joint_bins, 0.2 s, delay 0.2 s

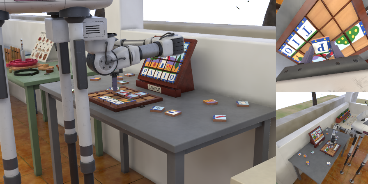R joints -3 95 -90 124 -86 87 -38, 405 365 69, 0 1 -100, 24 97 1, 55. Torso joints 598. Base. Camera -146 -1365 512, 36 90 -25, 93 -37 -3

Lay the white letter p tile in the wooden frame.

106 127 127 115 128 128 108 117 128 128 128 128
